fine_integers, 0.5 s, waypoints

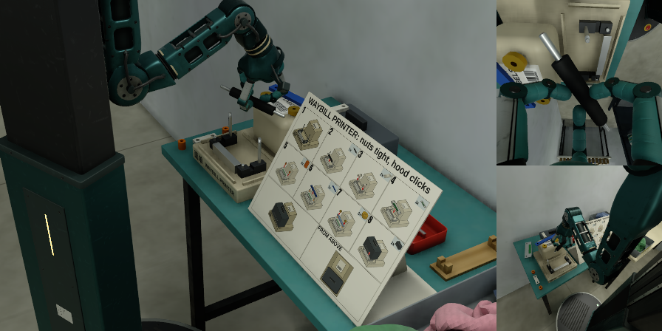R 354 -108 199, 11 26 -96, -62 77 13, 26, tips 0 -20 135, 20 12 136, -18 10 135. Base. Camera -842 -955 994, 68 49 -55, 59 -81 0
35417,-10830,19923,-9445,27756,3083,2619,0,-2032,13491,2030,1172,13588,-1769,1021,13492,0,0,0

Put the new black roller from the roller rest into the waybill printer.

34722,-9484,19055,-6678,30339,2382,1145,0,-1600,13206,1022,567,13047,-1094,636,13001,1,0,-5
